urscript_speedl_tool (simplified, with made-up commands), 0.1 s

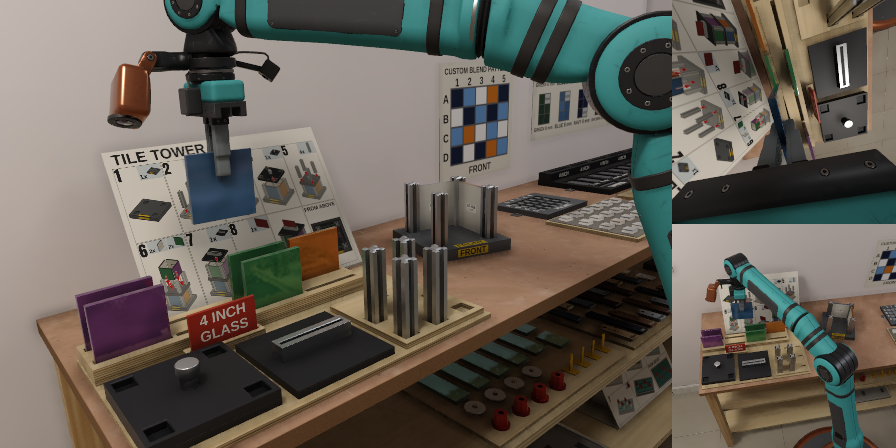R -175 123 781, -2 100 -1, 57 0 -82, 8. Base. Camera 371, -1 27 96, 100 5 0

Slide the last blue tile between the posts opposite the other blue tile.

speedl(in_tool([0.267, -0.010, -0.024, -0.06, -0.01, 0.18]), a=5)
rq_move(255)
set_base([0.000, 0.000, 0.00])
